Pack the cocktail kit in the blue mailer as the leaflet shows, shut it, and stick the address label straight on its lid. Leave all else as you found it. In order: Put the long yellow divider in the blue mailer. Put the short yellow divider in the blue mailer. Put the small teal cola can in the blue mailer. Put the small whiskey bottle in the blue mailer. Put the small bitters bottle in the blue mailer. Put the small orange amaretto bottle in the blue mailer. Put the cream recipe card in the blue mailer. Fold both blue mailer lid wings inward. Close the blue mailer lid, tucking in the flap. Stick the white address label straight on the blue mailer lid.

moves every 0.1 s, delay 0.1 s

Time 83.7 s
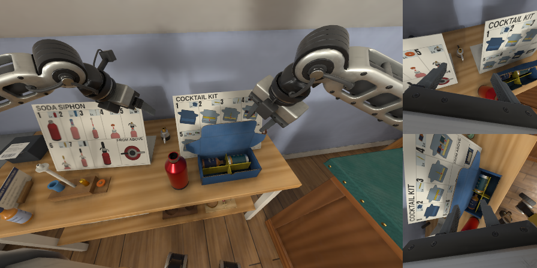C546 R549566332493592537574530439044e611538276 L451566344521582553593500464095e381533274

R537501532506474489500
R536503531505475489500
R534509530505478490500
R530520529505482491500
R527532528504486493500
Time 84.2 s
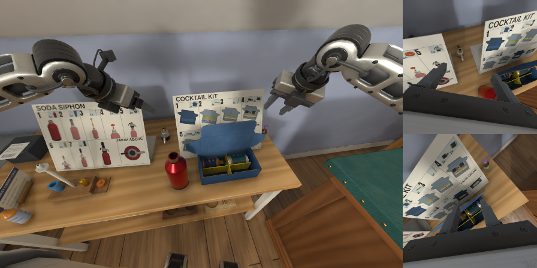C546 R568570349493590543596517479044e616539271 L451566344521582553593500464095e381533274

R524537527503489494500e499509499
R523539526503490494500
R523539526503490494500
R522540526502490494500
R521539525502491494500
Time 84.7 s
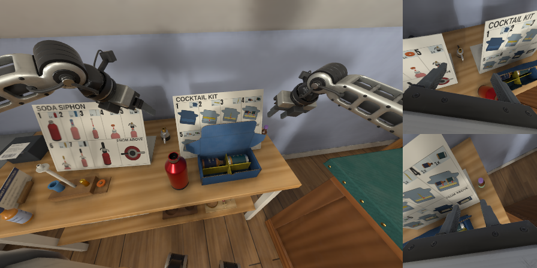C546 R581592363495589545600506499044e613545272 L451567344521582553593500464095e381533274

R519537522502492495500
R514528517502494496500
R509518511502496497500
R503508505
R500503501500499500500
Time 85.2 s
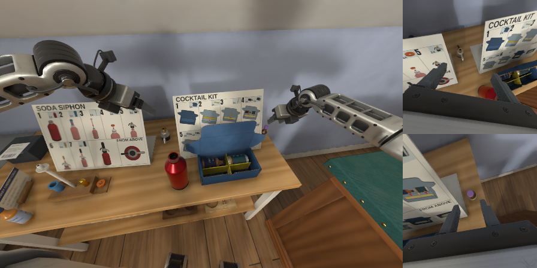C546 R589604371496588547600500509044e609550275 L451567344521582553593500464095e381533274

hold
hold
hold
R500500500
R500504502
R499512506
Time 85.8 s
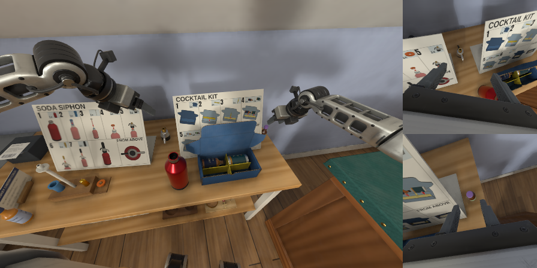C546 R589605372495588547599500510044e608550276 L451567344521582553593500464095e381533274

R498522511
R499530515
R499529515
R498524512
R499516509
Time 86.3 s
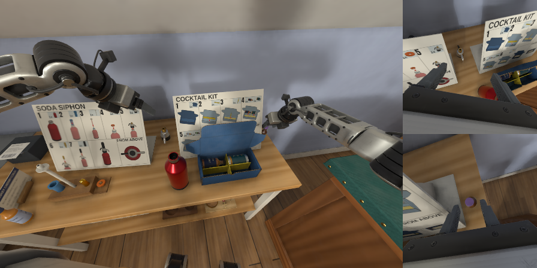C546 R588620379495588546599500510044e598556283 L451567344521582553593500464095e381533274

R500510506
R500506503
hold
hold
R500500500500501500460
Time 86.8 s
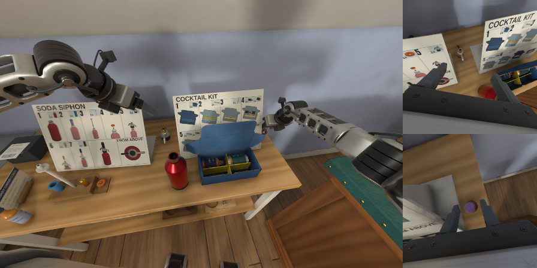C546 R587622380495588547599500510044e594557284 L451567344521582553593500464095e381533274

R500500501500501500460
R500500501500500500461
hold
hold
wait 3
R500492500
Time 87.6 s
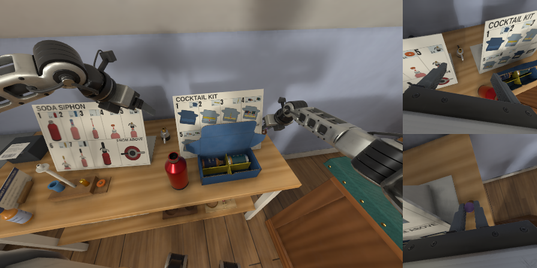C546 R588622380495588547600500509018e594557285 L451567344521582553593500464095e381533274

R500484499
R502475495500502500500
R503471488499505500500
R506476474497512500500
R508485460495520500500
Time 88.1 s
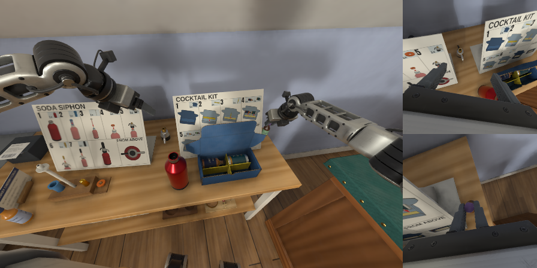C546 R589610374500589546600500500018e604552279 L451567344521582553593500464095e381533274

R507491453494524501500 L500500500
R502492453493526502500
R494492458493526502500
R487491463494526502500
R482492465494527503500
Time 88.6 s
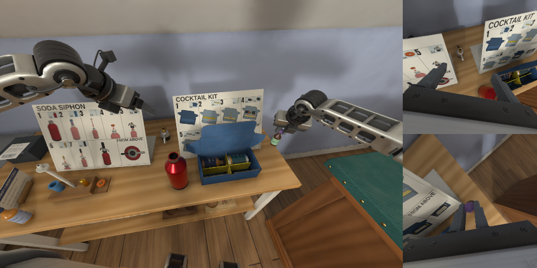C546 R589605352515593533591500458018e614549270 L451567344521582553593500464095e381533274

R480492466494527504500
R479491466494526504500
R477491467495526504500
R471492471495527505500e493501508
R465492475496527506500
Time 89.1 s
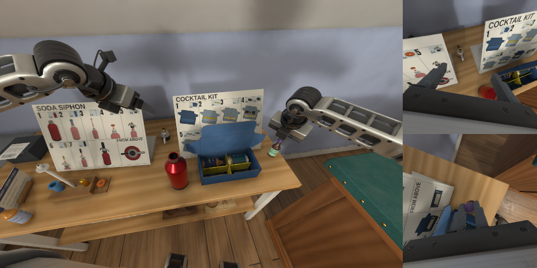C546 R577600334521597516559501419018e612550271 L451567344521582553593500464095e381533274

R458491481496526506500
R455492485497524506500e481498521
R461493490498520504500e485490519
R472494494499514503500e489489514
R485498497499507502500
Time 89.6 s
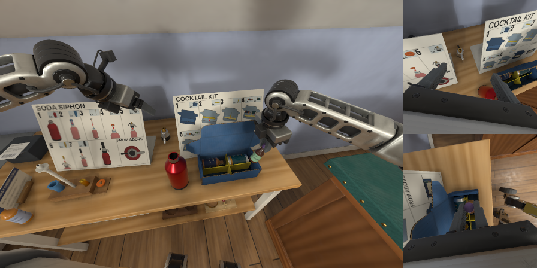C546 R556596325516599503519500402018e604548281 L451566344521582553593500464095e381533274

hold
hold
hold
R500502500499501503500
R499506499498501506500
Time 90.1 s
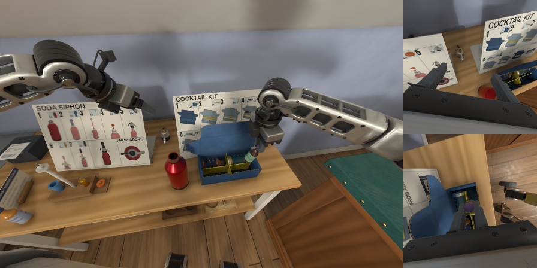C546 R554596325511599501515499401018e604548281 L451567344521582553593500464095e381533274

R499512499497502511500
R498517500497503515500
R498519499496503517500
R498519499495503517500
R498518499495503517500
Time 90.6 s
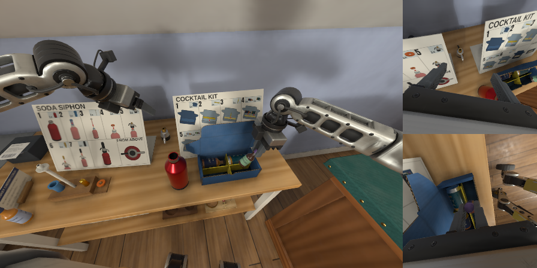C546 R553606325482598493511495401018e608554274 L451567344521582553593500464095e381533274

R497519499495503517500
R498521499496503514500
R498524500497502510500
R498527500499501506500
R498529499
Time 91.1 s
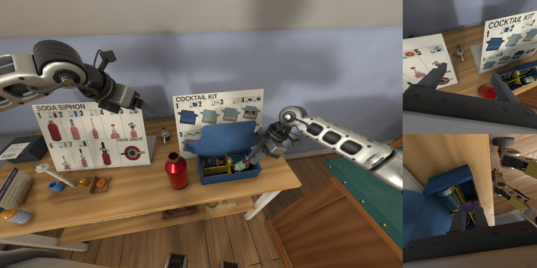C546 R551618324463592489508491401018e609561269 L451567344521582553593500464095e381533274

R498525499500500499500
R498519500500500497500
R500514500499499492500
R502510500498499486500
R503510500498498482500
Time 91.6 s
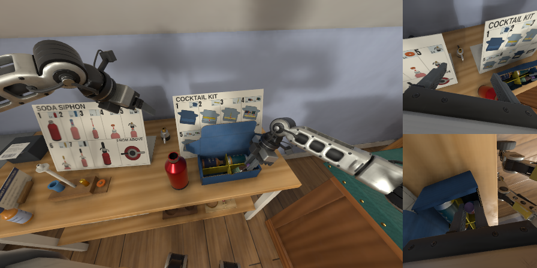C546 R551627324473595487508489401019e605564272 L451566344521582554593500464095e381533274

R503511500498498481500
R503511499498498482500
R503509499498498485500
R502506499499499491500
R501503500500500496510
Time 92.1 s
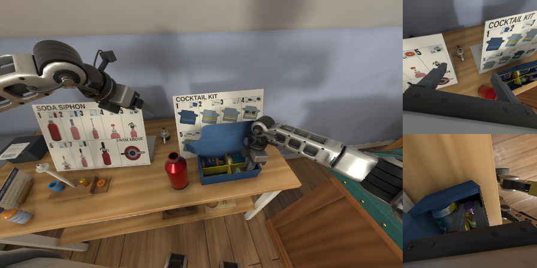C546 R553631324500599483508483402019e598563279 L451567344521582553593500464095e381533274

R501502500500500498503
hold
R500500500
hold
hold
hold
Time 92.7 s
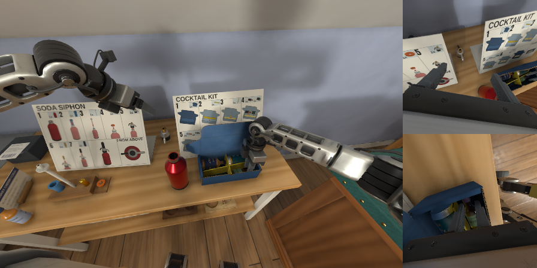C546 R553631324501599483508483402022e597563279 L451566344521582553593500464095e381533274

hold
R500496500502499501500 L493501496500502501460
R500492499504498501500 L485502490500504501460
R500486499508497501500 L473503482499506501460
R500480499510496501500 L464504476499508502487
R501472496509496501500 L459502473499509502500
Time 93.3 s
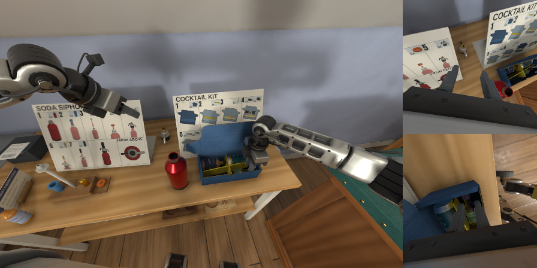C546 R553625324501600494513494401022e602561276 L440568337524583551590502455044e375531260

R501464491506497501500 L457499472498508501500
R503458487503497500500 L457497472498507500500
R506457486501495498500 L457497472497507499500e499494450
R510464493501487495500 L457499471497507498500e503498454
R514473501502478492500 L457499472497506498500
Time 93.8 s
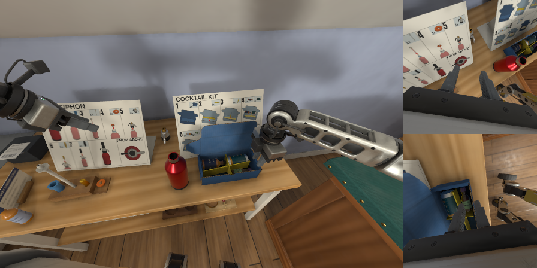C546 R555604319503600502525501403022e610552273 L416567321531584544582499443044e372526230

R516476505504473490500 L457500472497505498500
R517477506505473490500 L457501472497504498500
R517476507505473491500 L456501472497503498500
R516476508506473492500 L456500472497502498500e507503478
R516476507508473493500e513482488 L456500472497501498500e506504482
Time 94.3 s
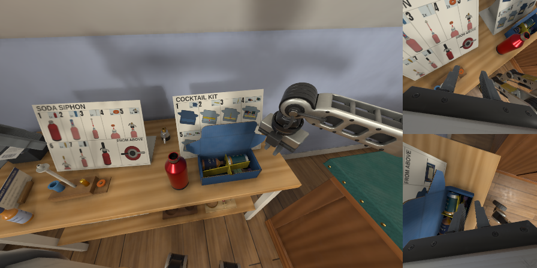C546 R564591322516597517570501428022e614543271 L391567306538585537578492438044e376526214

R515476507509473493500 L457501472e506502485
R514476508509473494500 L457503473498499500500e505501488
R514476508509473495500 L458506474e504502491
R513475508510473496500 L459514475499499501500
R512476507510473497500 L461522476499498502500
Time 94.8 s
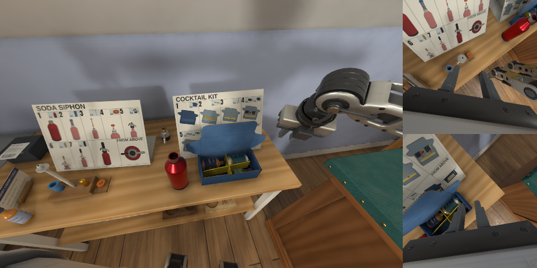C546 R573576326509589544598501478022e623536259 L365571290538585536579490440044e379527207

R511476507510473498500 L463527478500498502500
R510477506510475499500 L465531479500498503500
R508482505508481500500 L466535480500498504500
R505489503505488500500 L467536481501499505500
R503495502502494500500 L469537483501499506500e499513503
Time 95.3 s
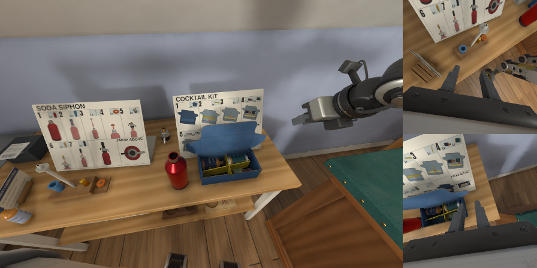C546 R577566329493582557599500514022e629533245 L346590278532587538581495442044e379530207

R501499501 L472536484500499505500e500515503
L480527488500499504500
L487517493500499503500
L494507497
L498502499
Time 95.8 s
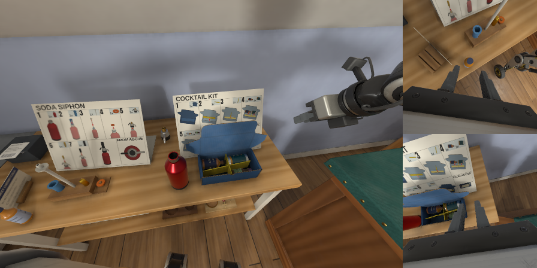C546 R577566329492582556599500514022e629533245 L339600274527588538582500443044e379535209

hold
L500500500
L501501500
L503508503
L505517507
L508526511
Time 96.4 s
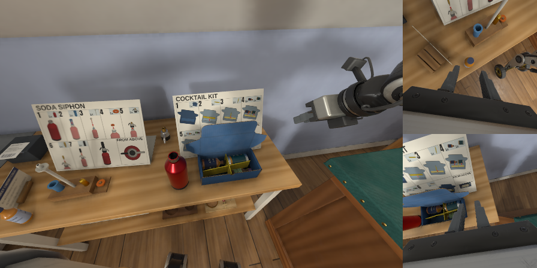C546 R577566329492582556599500514022e629533245 L340604275527588538582500443044e378536210

L510531513501499500500
L509527512
L507520509
L504513506
L502508503
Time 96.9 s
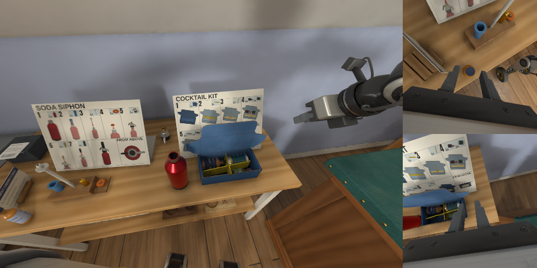C546 R577566329492582556599500514022e629533245 L344616281526588539583500444044e377540213

L501504501
hold
L500500500
L500500500499500500460
L500500500499500500460
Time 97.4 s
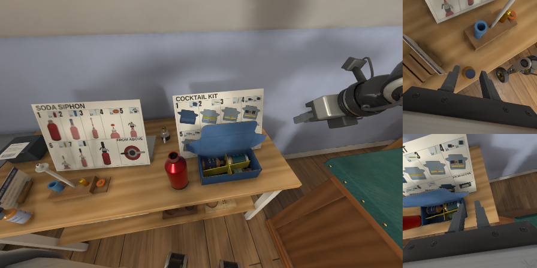C546 R577566329492582556599500514022e629533245 L344617281526588539583500444019e377540214

L500500500500500500473
hold
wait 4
L500492500
L500482500e502496494
L503469502500501500500e503491491
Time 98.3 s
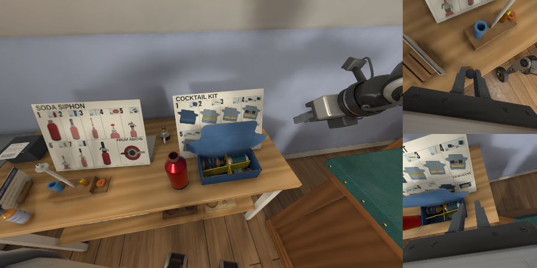C546 R577566329492582556599500514022e629533245 L344614281526588539583500444018e378540212

L507460504500502501500e503487489
L514457508499503501500
L520456512499504500500
L523456514499505500500
L524457514499505501500
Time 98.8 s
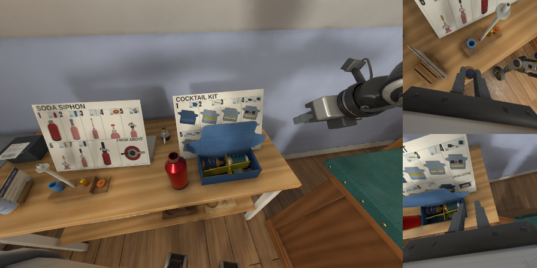C546 R577566329492582556599500514022e629533245 L351593285527589536580501440018e379531208

L525458514499504501500e501491499
L526459515498504501500e498494505
L527460516498505501500
L529461517499506501500
L531463517499505501500
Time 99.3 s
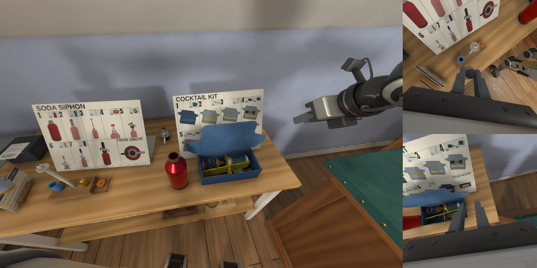C546 R577566329492582556599500514022e629533245 L365570294527591531574501433018e378526211

L532465517499505501500
L535470517498506501500
L537477516498505501500
L541484516499505501500e494501520
L544490515499506501500e494503523
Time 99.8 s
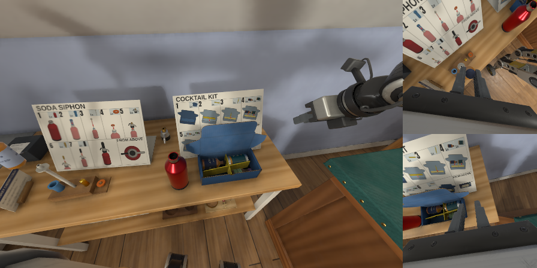C546 R577566329492582556599500514022e629533245 L387553303527593525566500425018e374524221

L547495515499506502500e494504527
L549499515499506502500
L550500514499506501500
L549500514498506501500
L549500514498506501500
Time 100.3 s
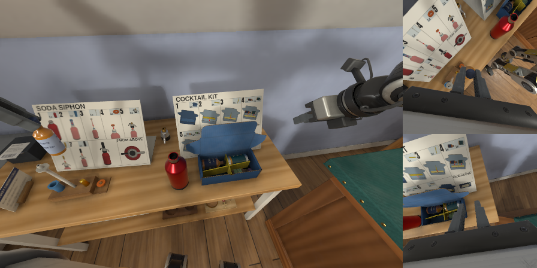C546 R577566329492582556599500514022e629533245 L412552310527594520558501419018e372526240

L550500514499506502500
L549500514499505502500
L549500514499505501500
L550500514499506501500
L550500514499506502500e523503554
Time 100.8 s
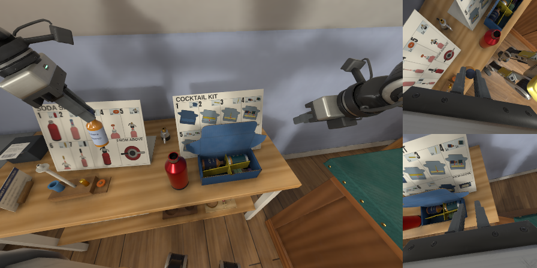C546 R577566329492582556599500514022e629533245 L439552318525596514549500413018e378530269

L549500513499505502500
L549500512500505502500
L549502511500505502500
L549504510499506502500
L548509508499506501500
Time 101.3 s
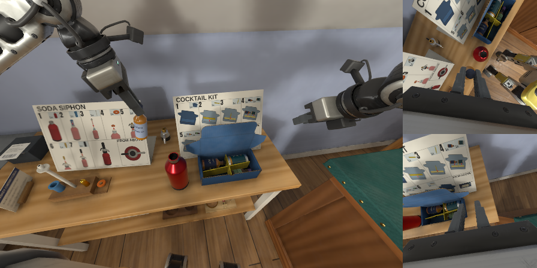C546 R577567329492582556599500514022e629533245 L469554325522597509538500408018e397531295

L547513505500505501500
L545518502500505502500e534502523
L544522500500505502500
L544524499499504501500
L543527497499504501500
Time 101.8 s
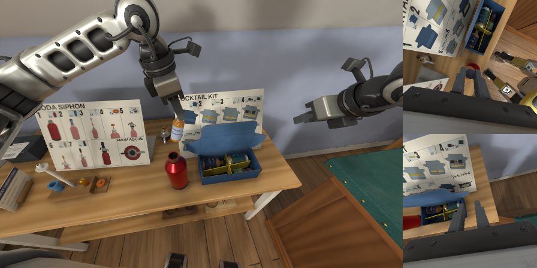C546 R577566329492582556599500514022e629533245 L495563326519598506530500404018e418532308

L542529496500505502500
L542529496500505502500
L541530496500505501500
L540531495500505501500
L538532494500505502500
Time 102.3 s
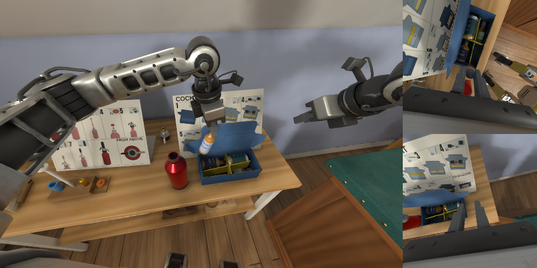C546 R577566329492582556599500514022e629533245 L516578324516599504521501402018e439539313

L535530494500505502500
L526522495500504501500
L516513497
L507507499
L502502500
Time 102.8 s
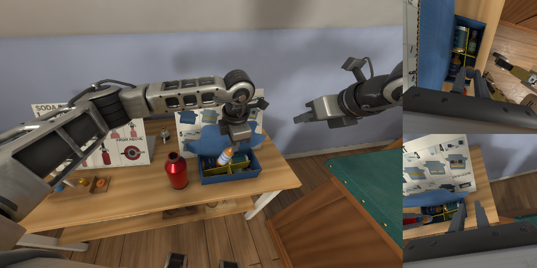C546 R577566329492582556599500514022e629533245 L530591321514599503515501401018e451543312

hold
hold
hold
L501502500499501503500
L502506499497502506500
L503511498496503510500
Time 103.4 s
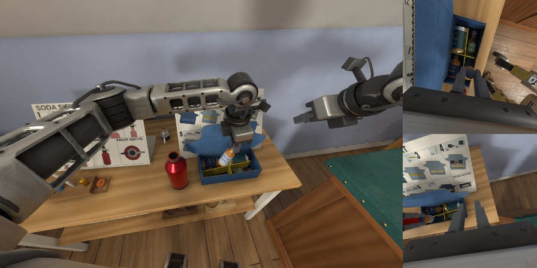C546 R577566329492582556599500514022e629533245 L531592321510600501514499401018e454543312

L504516497496503513500
L503519497497502511500
L501521499498501507500
L499523500
L499524500
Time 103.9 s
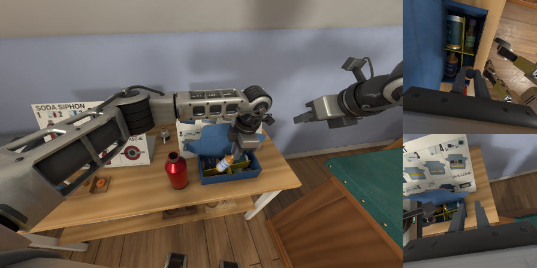C546 R577566329492582556599500514022e629533245 L532603321493600495511496401018e465545310

L500524499
L500523499500500501500
L497522500499501503500
L494520500499501507500
L491517499498500512500
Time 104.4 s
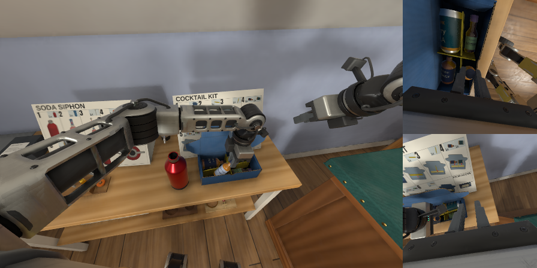C546 R577566329492582556599500514022e629533245 L530616320488599494510495401018e468551307

L489514499496501516500
L488513500496501516500
L489513500497501512500
L494511500499500501500
L500509501500499489500
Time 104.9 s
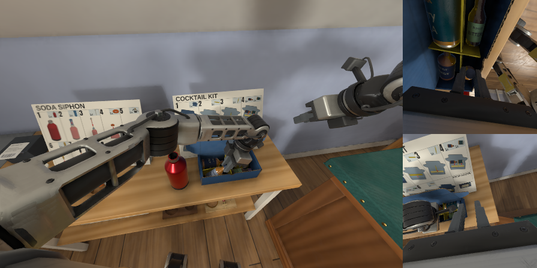C546 R577566329492582556599500514022e629533245 L525623320468594489510492401018e477553303

L502509501501498482500
L503510501501498481500
L504509500500499482500
L504508500500499485500
L502505500500499490500
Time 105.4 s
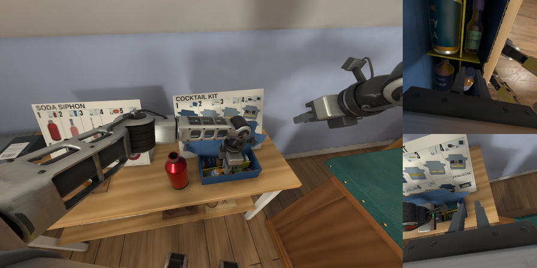C546 R577566329492582556599500514022e629533245 L527626320497599489510490401019e461557307

L501503500500499496510
L500502500500499499503
L501501500500500499500
hold
hold
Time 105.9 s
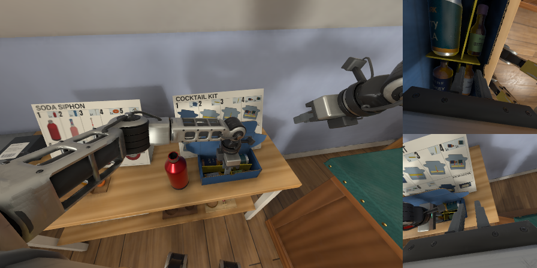C546 R577566329492582556599500514022e629533245 L527627320501599489510489401022e459558307

hold
hold
hold
hold
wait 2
L500497500501499500500
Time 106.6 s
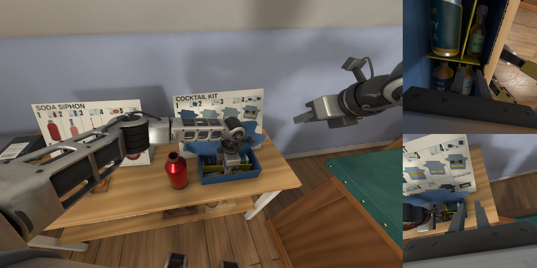C546 R577566329492582556599500514022e629533245 L527627320501599489510489401022e459558307

L500493500503499500500
L499488500505499500500
L499482499506498501500
L500474496506498501500
L502466492504498500500
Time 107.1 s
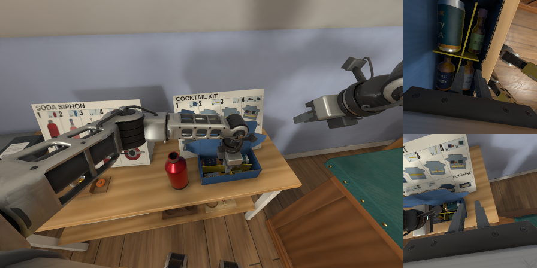C546 R577566329492582556599500514022e629533245 L527617319500600499513499401022e457553309

L501460488502499500500
L497458486501499500510
L483464494500495499500
L467473504500491499500
L458478510500489498500
